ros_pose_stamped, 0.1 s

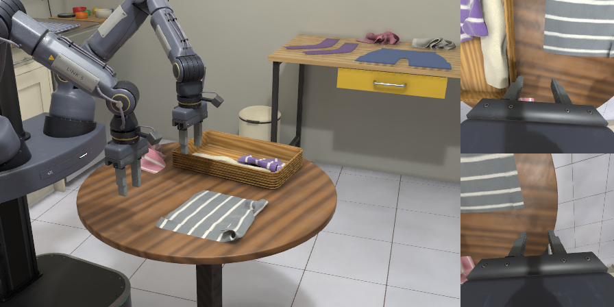R 499 -141 122, 0 0 -100, 0 -100 0, 44. L 500 151 122, 0 0 -100, -5 -100 0, 58. Camera 1275 -1134 731, -42 82 -39, 89 45 0
right_pose: {position: {x: 0.4991, y: -0.1405, z: 0.1218}, orientation: {x: -1.000, y: 0.001, z: 0.001, w: 0.000}}
right_gripper: {position: 0.0444}
left_pose: {position: {x: 0.5002, y: 0.1515, z: 0.1218}, orientation: {x: 1.000, y: -0.027, z: 0.002, w: 0.002}}
left_gripper: {position: 0.0583}

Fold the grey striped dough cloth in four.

right_pose: {position: {x: 0.5004, y: -0.1374, z: 0.1196}, orientation: {x: -1.000, y: 0.001, z: -0.002, w: -0.007}}
right_gripper: {position: 0.0414}
left_pose: {position: {x: 0.5006, y: 0.1514, z: 0.1219}, orientation: {x: 1.000, y: -0.027, z: 0.002, w: 0.002}}
